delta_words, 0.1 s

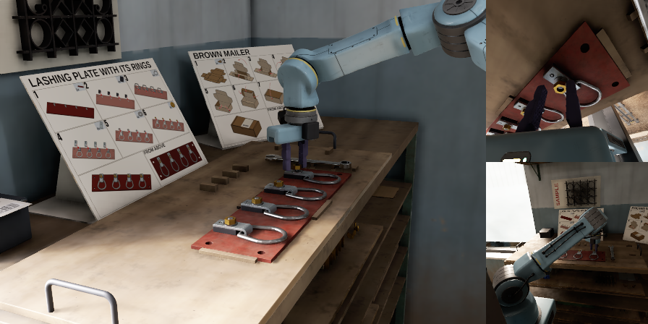R 121 316 1145, 0 100 0, 85 0 53, 32. Base. Camera 1187, 0 26 96, 100 2 0

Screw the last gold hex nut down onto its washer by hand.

R near 1 tipaway 0 close 32 B500500500
